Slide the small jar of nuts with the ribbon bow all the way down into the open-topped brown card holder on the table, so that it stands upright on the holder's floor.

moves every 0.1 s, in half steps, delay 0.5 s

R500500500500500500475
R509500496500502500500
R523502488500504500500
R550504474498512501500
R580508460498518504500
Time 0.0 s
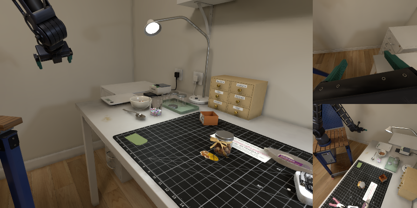C518 R387522456459555573579481558110e369386356

R605510447496526505500
R621514439496532505500
R630514434496540505500e529502482
R635516431495544506500e527502483
R632516430495546506500e524504485
R629518430495548506500
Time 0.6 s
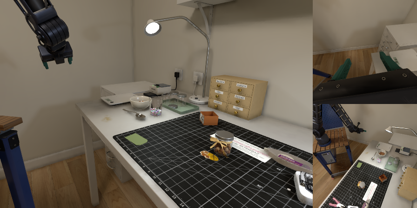C518 R396523452464555575583483553085e373386354

R624518433495550506500
R621518436495550506500
R617518436493550507500
R614518436494548509500
R612518437496548508500
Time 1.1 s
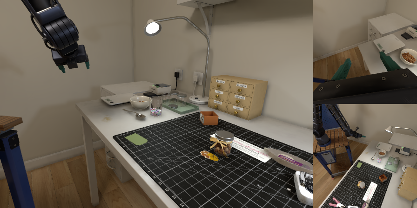C518 R422526438483556581595488528085e378387351

R611520438495548506500e518508502
R608520438495550506500e516510506
R606520439493550507500e516510508
R607520436493550507500
R608520438495550506500
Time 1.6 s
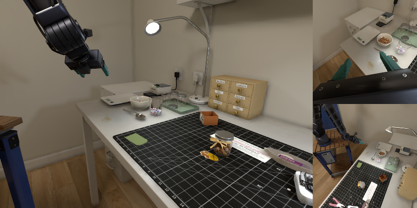C518 R446530425508559580600494494085e384388348

R608522435495550506500
R607524436495548506500
R609524432493548507500
R612524433493548507500
R614528429495550506500
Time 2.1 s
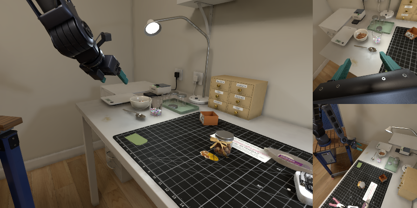C518 R468534412531563571592498461085e388390349

R617528429495550506500
R620532427495550506500
R624534426495548506500
R627538427495546506500
R629540426495542506500
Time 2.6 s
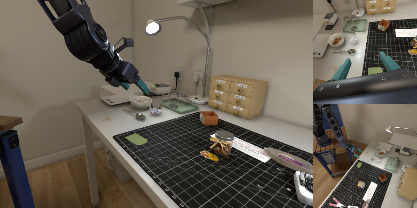C518 R490539398549568555574501433085e395395352

R627544429495538506500
R626548435496534505500
R617552446497526502500
R604552460
R581548476
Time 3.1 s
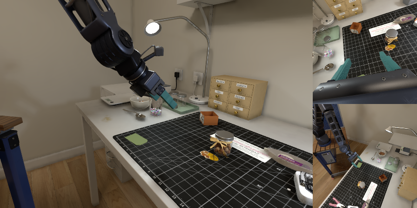C518 R515545383561572534547501412085e406404355

R560540487
R537526496500500500500
R517514500
hold
hold
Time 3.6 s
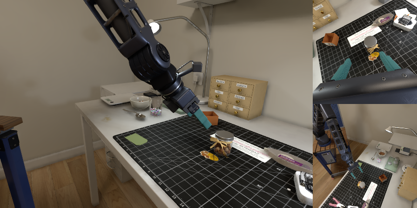C518 R538556372564574520530500405085e422417354

hold
R511504502
R524508503
R541518503
R550524504
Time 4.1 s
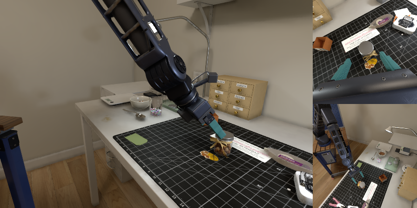C518 R545560371564574520530500404085e427420353

R549528507
R542530507
R532526507
R522522507
R513512505
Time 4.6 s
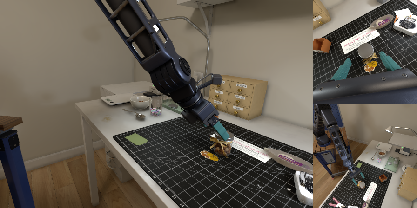C518 R550562371564575520530500404085e431424351

hold
hold
R500500500500500500460
R500500500500500500460
R500500500500500500460
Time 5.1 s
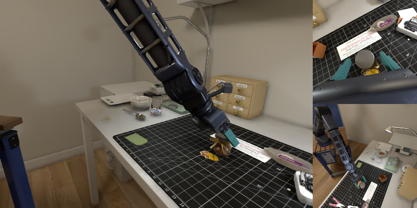C518 R556567373564575520530500404085e436430350

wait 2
R500500500500500500460
R500500500500500500490
R500500500500500500490
R500500500500500500490
hold
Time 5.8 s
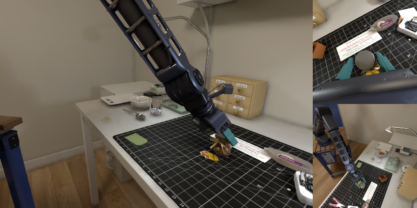C518 R557568373564575520530500404054e436430350

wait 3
R500488500
R501474504
R502452516
R503440535
R505436563500496500500
R508444590500492500500
R509456609500488500500
R510466618500486500500
R511476622502484499500
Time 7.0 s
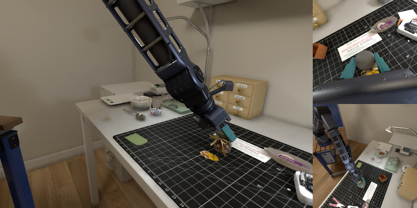C518 R557563374564575520530500405053e435427347

R511482625502484499500
R511488625502484499500
R511492625500484500500
R510496618500484500500e532550504
R509502606500488500500
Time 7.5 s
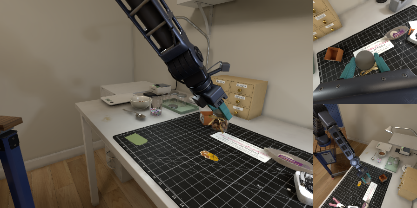C518 R558554393562575523536500407053e436427343

R507506593502490499500
R506510577
R505514555
R502516538500498500500
R501512519
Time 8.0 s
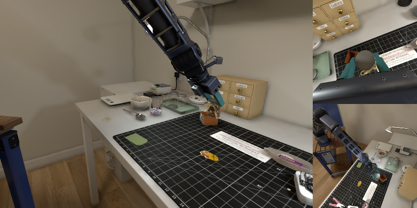C518 R561552418559575530546499411053e443436343

hold
hold
hold
R500504503
R500510503
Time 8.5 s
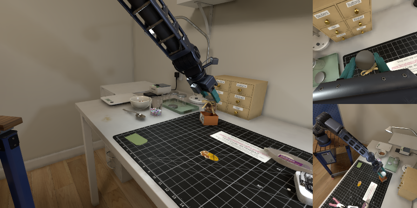C518 R562554431558574532549500413053e445443348

R500518503
R498522501
R500528500
R500532500
R502536499
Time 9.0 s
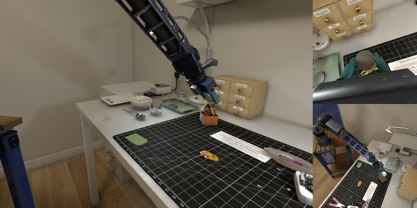C518 R562556432558574532549500413053e445443348

R500534500
R500532500
R498526501
R500522500
R500516500
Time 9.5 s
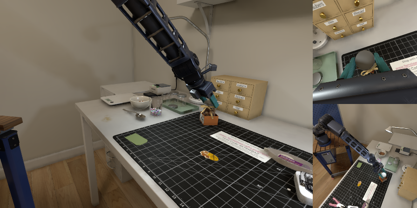C518 R562561432558574532549500413053e446446351

R500510500
hold
hold
hold
R500502500500500500532
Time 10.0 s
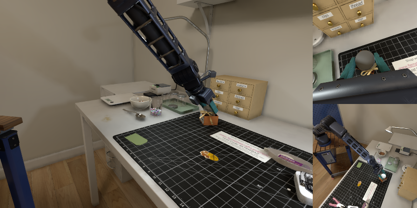C518 R562567432558574532549500413053e446449353

hold
hold
hold
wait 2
R499496498
R491486494
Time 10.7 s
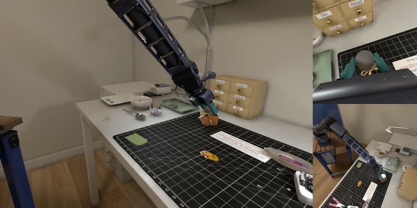C518 R562567432558574533549500413068e447449353

R479470488
R463444480
R450420472
R444402469
R445398471
R455410475
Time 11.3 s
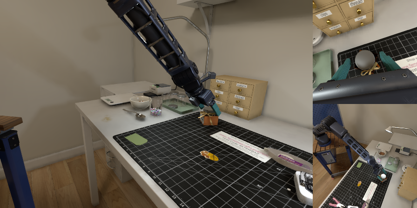C518 R561567432558574533549500413085e446447353

R467432482
R480460490
hold
hold
R500498500
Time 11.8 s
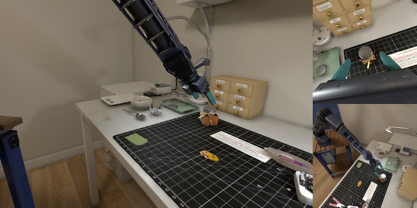C518 R552550426559574533549500413085e436429348

hold
hold
hold
hold
hold
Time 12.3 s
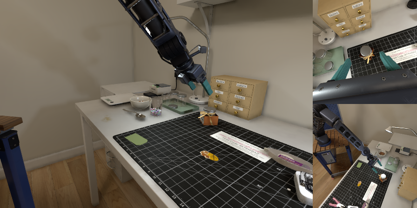C518 R548543425558574533549500413085e434424346

hold
hold
hold
hold
hold
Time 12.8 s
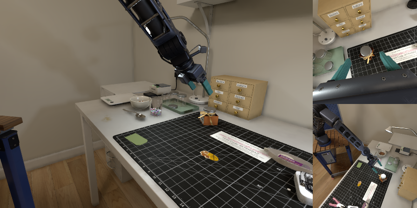C518 R548543425558574533549500413085e434425345

hold
hold
hold
hold
hold
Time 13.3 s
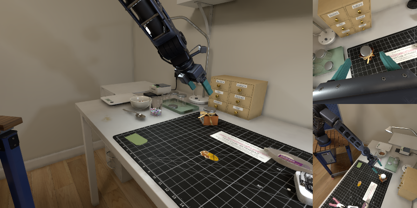C518 R548543425558574533549500413085e434425345

done
